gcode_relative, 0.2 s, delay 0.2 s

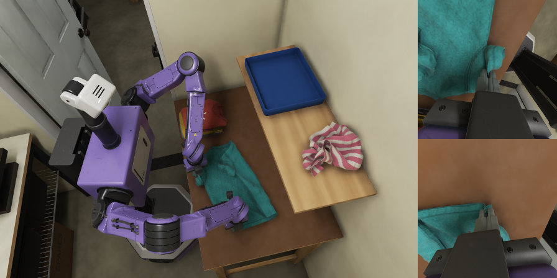R 483 -199 26, -4 -2 -100, -91 -40 5, 5. L 317 34 47, -5 -2 -100, -91 -40 5, 4. Base. Camera 490 -502 1223, -9 52 -85, 100 4 -8

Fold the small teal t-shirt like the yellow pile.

T1 G91 G1 X2.8 Y1.8 Z1.8 A-0.7 B2.1 C0.5 S6.9
T2 G91 G1 X10.7 Y5.3 Z8.0 A-1.3 B2.2 C0.3 S6.6
